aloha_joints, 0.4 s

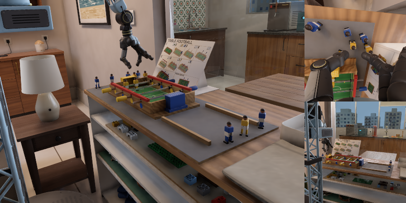R joints -44 57 -18 100 35 20 -2, 689 337 133, 13 1 -99, 99 7 13, 33, tips 0 -29 176, 30 122 159, 0 27 177, -30 119 162. Torso joints 730. Base. Camera 53 -1098 420, 44 84 -32, 88 -48 -6
[-0.769, 1.000, -0.319, 1.753, 0.608, 0.341, -0.028, 0.21, 0.000, -0.029, 0.176, 0.030, 0.122, 0.159, 0.000, 0.027, 0.177, -0.030, 0.119, 0.162, 0.730, 0.000, 0.000, 0.000]

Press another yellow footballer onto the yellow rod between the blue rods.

[-0.728, 1.032, -0.266, 1.742, 0.589, 0.284, -0.085, 0.22, 0.000, -0.029, 0.175, 0.030, 0.125, 0.156, 0.000, 0.027, 0.178, -0.030, 0.121, 0.160, 0.731, 0.000, 0.000, 0.000]
